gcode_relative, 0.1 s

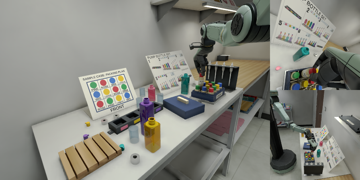R 765 -277 157, -13 -15 -98, 96 -26 -9, 8, tips 19 37 149, 21 75 150, 9 54 75, -13 52 67. Base. Camera 22 320 378, 92 -21 -33, -25 -97 -7

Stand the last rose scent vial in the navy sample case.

G91 G1 X0.2 Y-0.3 Z-8.9 A-0.3 B-0.4 C0.0 S0.0
